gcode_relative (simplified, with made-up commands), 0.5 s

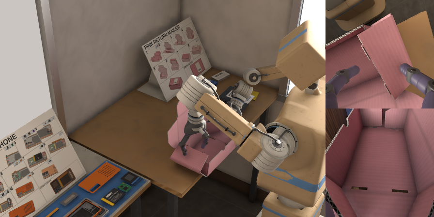R 404 -117 838, -2 81 -58, 100 2 0, 126, tips 0 -86 139, 0 85 139. L 403 95 907, 3 -3 -100, 42 91 -2, 67, tips 0 42 146, 0 -42 146. Base. Camera -374 1376 2135, 48 -67 -57, -81 -59 0

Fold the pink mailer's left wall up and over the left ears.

T1 G91 G1 X0.0 Y0.0 Z0.0 A0.0 B0.0 C0.0 S125.8
T2 G91 G1 X-0.5 Y-2.4 Z0.8 A-1.7 B-3.5 C-39.1 S66.1
